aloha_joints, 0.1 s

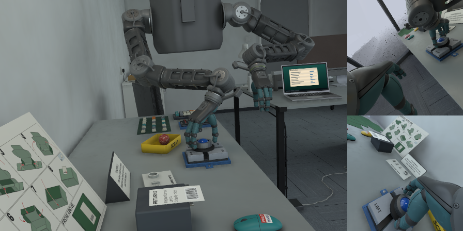R joints 47 -2 -66 61 7 -103 114, 572 -25 63, 1 0 -100, 46 -89 1, 75, tips 15 2 124, 24 91 126, 6 92 125, -10 40 65. L joints 7 61 -39 136 16 -73 62, 400 225 132, 1 0 -100, -100 -1 -1, 88, tips 15 5 124, 24 -98 125, 6 -99 125, -10 -40 66. Torso joints 434. Base. Camera 1637 -166 391, -98 4 -21, 6 100 -8
[0.123, 1.064, -0.686, 2.372, 0.278, -1.268, 1.090, 0.92, 0.015, 0.005, 0.124, 0.024, -0.098, 0.125, 0.006, -0.099, 0.125, -0.010, -0.040, 0.066, 0.828, -0.031, -1.143, 1.058, 0.129, -1.801, 1.982, 0.78, 0.015, 0.002, 0.124, 0.024, 0.091, 0.126, 0.006, 0.092, 0.125, -0.010, 0.040, 0.065, 0.434, 0.000, 0.000, 0.000]

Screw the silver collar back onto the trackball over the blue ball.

[0.122, 1.063, -0.687, 2.370, 0.276, -1.267, 1.090, 0.92, 0.015, 0.005, 0.124, 0.024, -0.099, 0.125, 0.006, -0.100, 0.125, -0.010, -0.040, 0.066, 0.828, 0.154, -1.258, 1.311, 0.182, -1.607, 1.710, 0.78, 0.015, 0.002, 0.124, 0.024, 0.091, 0.125, 0.006, 0.092, 0.125, -0.010, 0.041, 0.065, 0.435, 0.000, 0.000, 0.000]
